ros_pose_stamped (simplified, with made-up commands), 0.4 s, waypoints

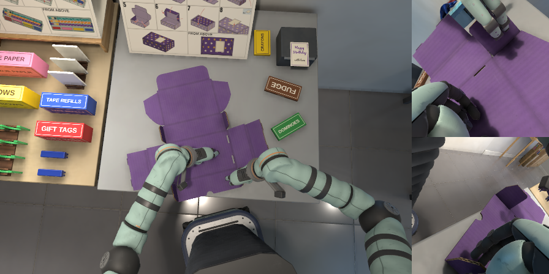R 364 -97 823, -1 -14 -99, 5 99 -14, 19, tips 13 24 105, 18 56 105, 4 56 105. L 460 -6 777, 1 0 -100, -14 99 0, 13, tips 12 -20 88, 15 -56 88, 5 -37 61. Base. Camera 350 17 1745, 18 -4 -98, -24 -97 0
right_pose: {position: {x: 0.3636, y: -0.0972, z: 0.8228}, orientation: {x: -0.026, y: -0.997, z: 0.071, w: 0.003}}
right_gripper: {position: 0.0192}
right_thumb: {thumb_x: 0.0128, thumb_y: 0.0239, thumb_z: 0.1047}
right_index: {index_x: 0.0178, index_y: 0.0558, index_z: 0.1052}
right_middle: {middle_x: 0.0036, middle_y: 0.0556, middle_z: 0.1052}
left_pose: {position: {x: 0.4603, y: -0.0055, z: 0.7773}, orientation: {x: -0.071, y: 0.997, z: 0.001, w: 0.004}}
left_gripper: {position: 0.0133}
left_thumb: {thumb_x: 0.0123, thumb_y: -0.0204, thumb_z: 0.0879}
left_index: {index_x: 0.0148, index_y: -0.0560, index_z: 0.0882}
left_middle: {middle_x: 0.0055, middle_y: -0.0366, middle_z: 0.0610}
base: {forward: 0.0000, left: 0.0000, turn_left: 0.000}

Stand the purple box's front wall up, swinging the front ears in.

right_pose: {position: {x: 0.3647, y: -0.0982, z: 0.8216}, orientation: {x: -0.026, y: -0.997, z: 0.071, w: 0.003}}
right_gripper: {position: 0.0047}
right_thumb: {thumb_x: 0.0129, thumb_y: 0.0316, thumb_z: 0.1047}
right_index: {index_x: 0.0178, index_y: 0.0481, index_z: 0.1053}
right_middle: {middle_x: 0.0036, middle_y: 0.0478, middle_z: 0.1052}
left_pose: {position: {x: 0.4588, y: -0.0050, z: 0.7640}, orientation: {x: -0.071, y: 0.997, z: 0.003, w: 0.000}}
left_gripper: {position: 0.0165}
left_thumb: {thumb_x: 0.0136, thumb_y: -0.0189, thumb_z: 0.0908}
left_index: {index_x: 0.0137, index_y: -0.0592, index_z: 0.0912}
left_middle: {middle_x: 0.0055, middle_y: -0.0366, middle_z: 0.0611}
base: {forward: 0.0000, left: 0.0001, turn_left: 0.000}
